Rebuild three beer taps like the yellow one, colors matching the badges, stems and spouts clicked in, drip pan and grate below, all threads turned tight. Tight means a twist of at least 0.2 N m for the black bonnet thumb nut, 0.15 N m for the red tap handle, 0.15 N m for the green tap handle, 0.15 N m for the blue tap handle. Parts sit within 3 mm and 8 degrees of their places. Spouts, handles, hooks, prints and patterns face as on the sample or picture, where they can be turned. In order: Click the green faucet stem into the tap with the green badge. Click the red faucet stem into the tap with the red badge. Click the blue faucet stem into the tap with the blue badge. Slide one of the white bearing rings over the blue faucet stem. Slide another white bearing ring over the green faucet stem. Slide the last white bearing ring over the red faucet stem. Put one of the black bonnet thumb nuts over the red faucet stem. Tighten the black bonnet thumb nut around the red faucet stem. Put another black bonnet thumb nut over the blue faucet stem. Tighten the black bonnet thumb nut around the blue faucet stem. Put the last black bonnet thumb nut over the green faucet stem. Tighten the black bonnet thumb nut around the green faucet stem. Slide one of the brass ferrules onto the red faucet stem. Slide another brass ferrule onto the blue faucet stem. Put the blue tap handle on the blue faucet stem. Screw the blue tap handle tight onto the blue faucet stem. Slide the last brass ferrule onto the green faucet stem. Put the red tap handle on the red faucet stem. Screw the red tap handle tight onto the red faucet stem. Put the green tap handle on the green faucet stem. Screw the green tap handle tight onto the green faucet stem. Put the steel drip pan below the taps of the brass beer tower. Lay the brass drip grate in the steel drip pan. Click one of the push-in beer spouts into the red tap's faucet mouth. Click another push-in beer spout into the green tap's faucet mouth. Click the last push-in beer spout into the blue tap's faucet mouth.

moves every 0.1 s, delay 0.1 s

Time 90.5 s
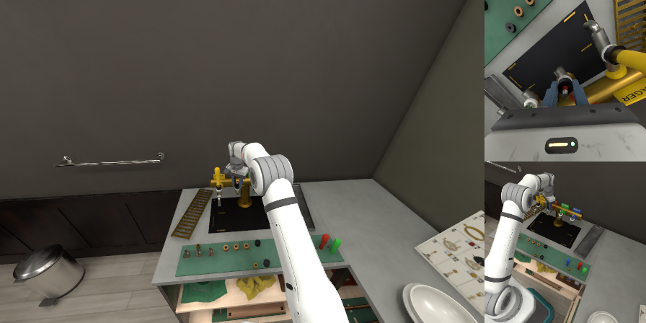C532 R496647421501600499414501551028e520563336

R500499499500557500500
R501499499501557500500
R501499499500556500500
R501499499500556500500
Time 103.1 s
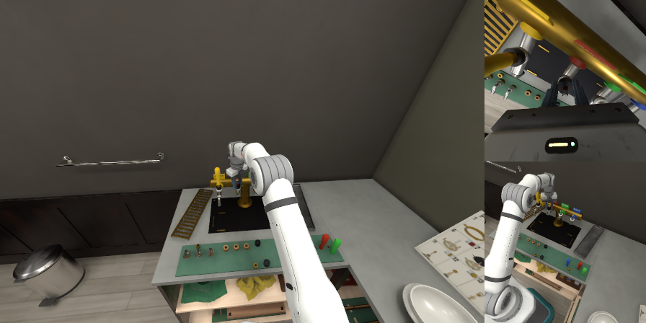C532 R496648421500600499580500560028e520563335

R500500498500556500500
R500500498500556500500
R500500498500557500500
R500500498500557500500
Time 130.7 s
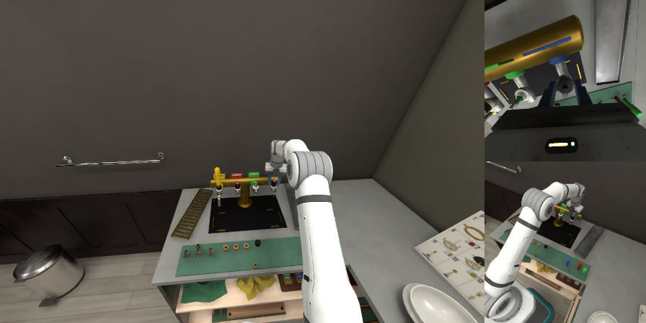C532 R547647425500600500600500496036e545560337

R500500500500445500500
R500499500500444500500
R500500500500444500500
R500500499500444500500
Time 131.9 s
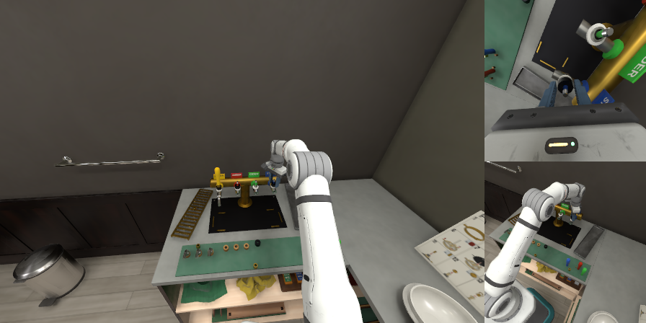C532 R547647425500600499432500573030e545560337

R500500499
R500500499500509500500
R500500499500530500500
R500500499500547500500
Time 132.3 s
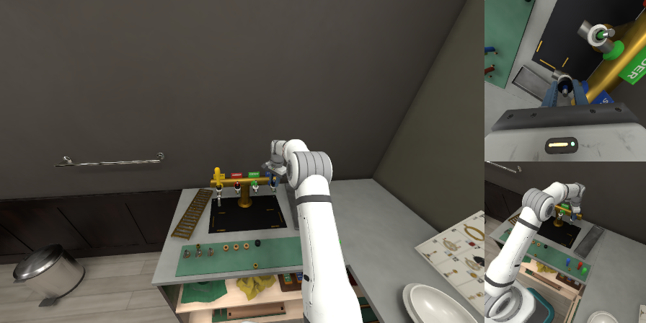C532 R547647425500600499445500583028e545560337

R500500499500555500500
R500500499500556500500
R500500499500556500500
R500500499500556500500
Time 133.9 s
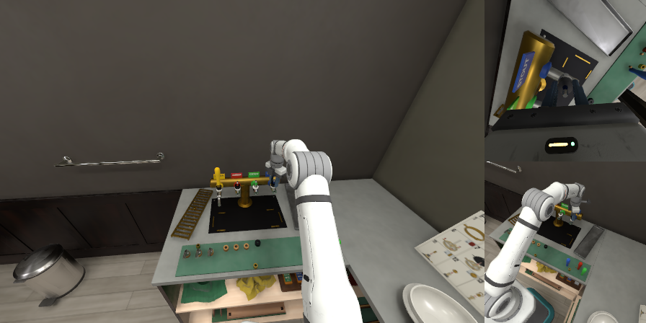C532 R547648425500600499553499415028e545560337

R500500499500556501500
R500500499500556501500
R500500499500555500500
R500500499500547500500
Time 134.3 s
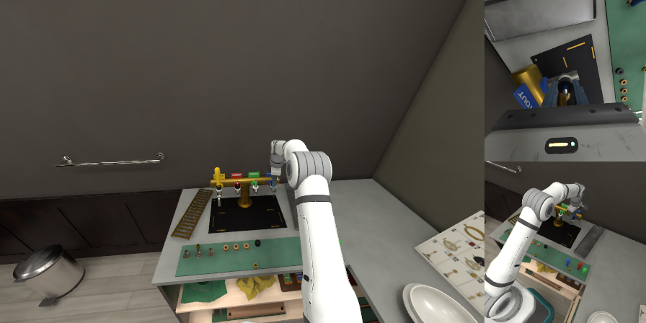C532 R547648425500600499474499403028e545560337

R500500499500526500500
R500500499500508500500
hold
hold
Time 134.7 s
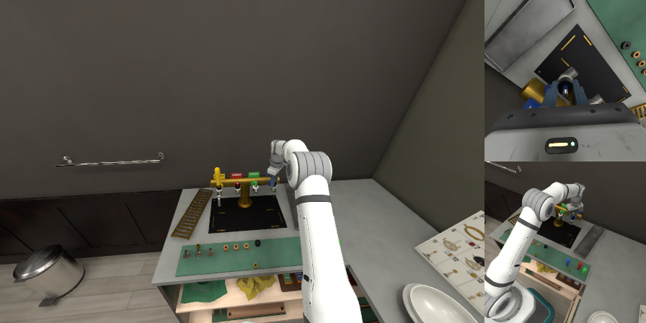C532 R547648425500600499444499417028e545561337

R500500499500500500510
R500500499500500500508
hold
hold
R500499500501491500500
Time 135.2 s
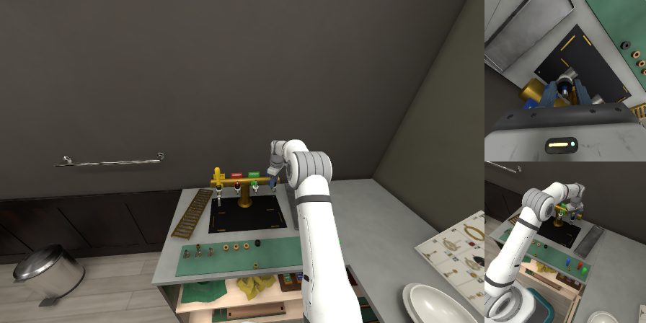C532 R547648425500600499443499418036e545561337

R500499500500470500500
R500499500500453500500
R500500500500446500500
R500500500500444500500
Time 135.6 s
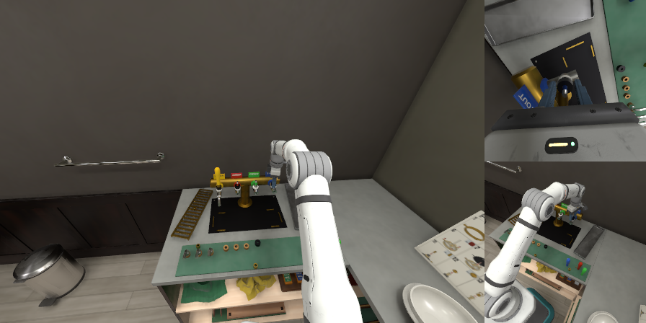C532 R547648425500600499499499400036e545560337

R500500500500444500500
R500500500500444500500
R500500500500444500500
R500499500500445500500
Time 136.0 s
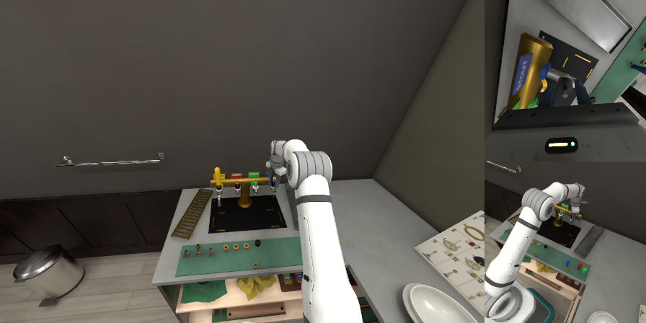C532 R547648425500600500573500431036e545560337

R500499500500445500500
R500500499500444500500
R500500499500444500500
R500499500500445500500
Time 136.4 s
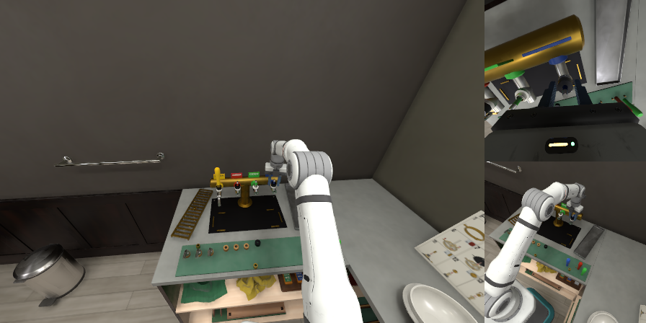C532 R547648425500600500600500506036e545560337

R500499500500445500500
R500500500500444500500
R500500500500444500500
R500500500500444500500
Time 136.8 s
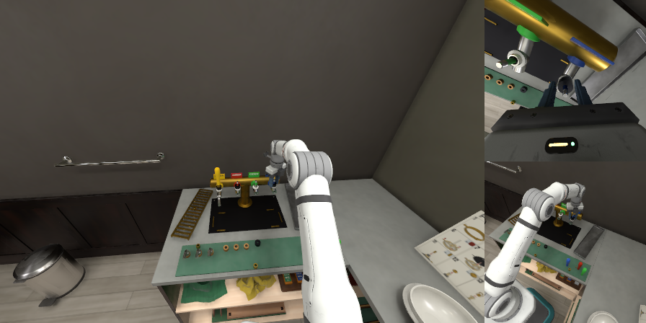C532 R547648425500600499571501570036e545560337

R500500499500444500500
R500499499500445500500
R500499500501445500500
R500500500501444500500
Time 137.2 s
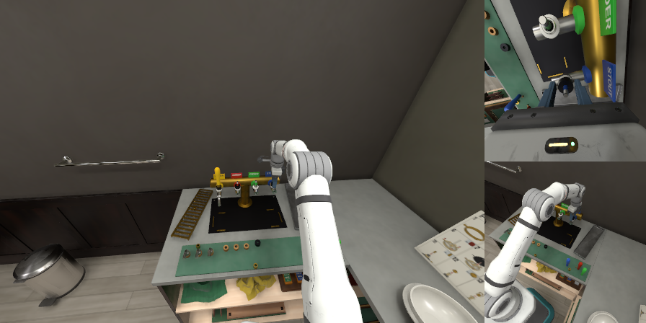C532 R547647425500600499497501600036e545561337

R500500500500444500500
R500499500500453500464
R500500500500474500500
hold
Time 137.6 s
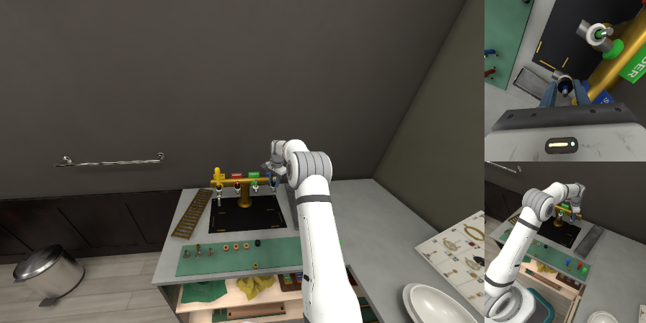C532 R547648425500600499432500573030e545561337

hold
hold
hold
R500500499500523500500
R500500499500545500500
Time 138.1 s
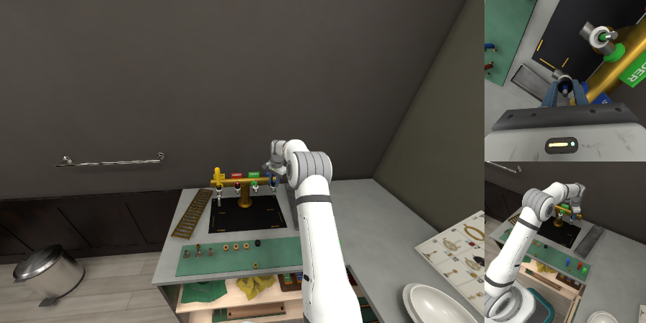C532 R547648425500600499433500574029e545561337

R500500499500555500500
R500500499500556500500
R500500499500556500500
R500500499500556500500
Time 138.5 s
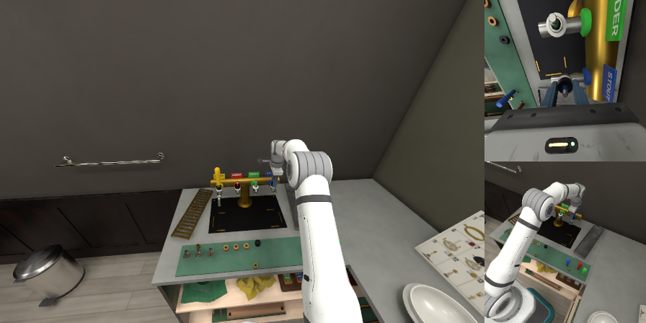C532 R547648425500600500516501599029e545560337

R500500499500556500500
R500500499500556500500
R500500499499556500500
R500500499499556500500
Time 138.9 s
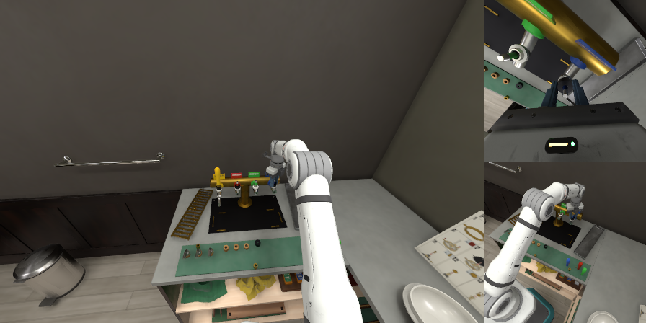C532 R547648425500600500577500563029e545560337

R500500499499555500500
R500500499499555500500
R500500499499556500500
R500500499500556501500
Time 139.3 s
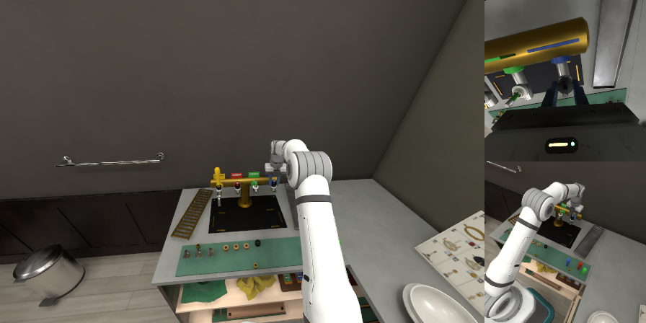C532 R547648425500600500599500487029e545560337

R500500499500556501500
R500500499500556501500
R500500499500556501500
R500500499500556501500
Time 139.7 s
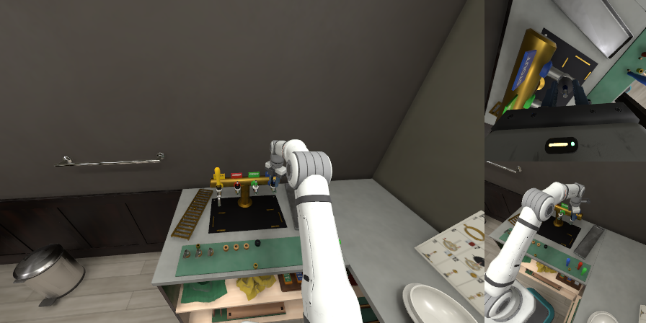C532 R547648425501600499557499418029e545560337

R500500499500556501500
R500500499500554501500
R500500499500544501500
R500500499500533500500
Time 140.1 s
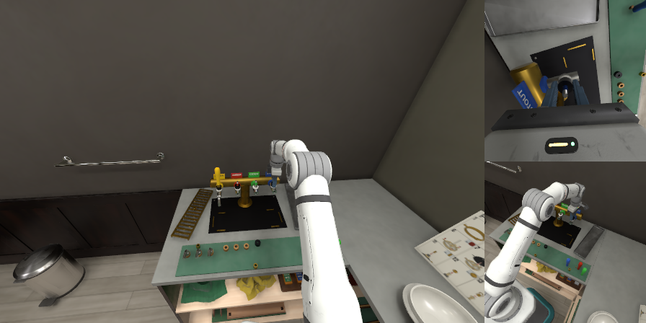C532 R547648425500600499482499402029e545561337

R500500499500528500500
R500500499500527500500
R500500499500518500500
hold
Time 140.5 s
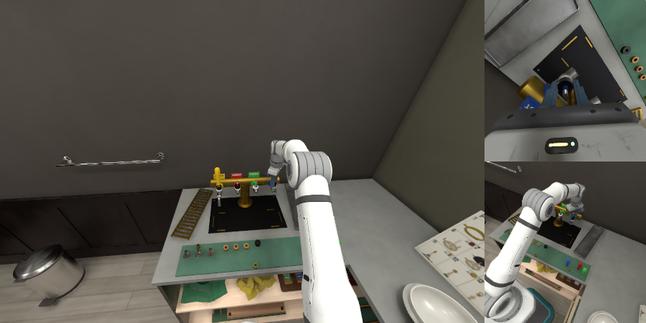C532 R547648425500600499447499415029e545561337

R500500499500503500500
hold
R500500499500502500511
hold
hold
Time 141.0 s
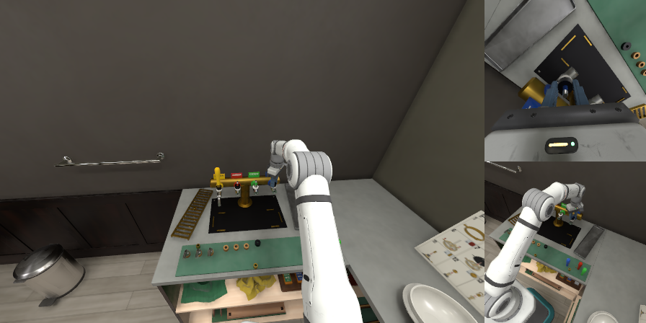C532 R547648425500600499445499417028e545561337

R500499500
hold
hold
hold
R500493500
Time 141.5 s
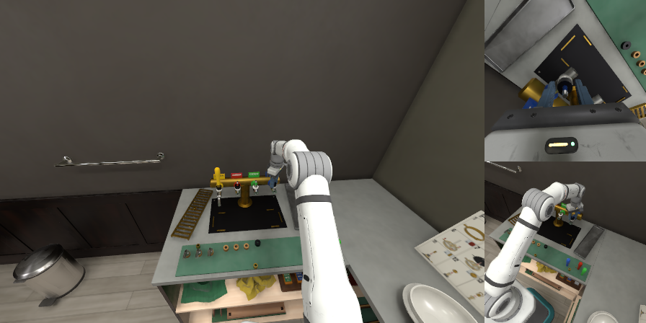C532 R547648425500600499444499417039e545560337

R500484500
R499470498500498500500
R498462495500494500503
R494471486500482500500
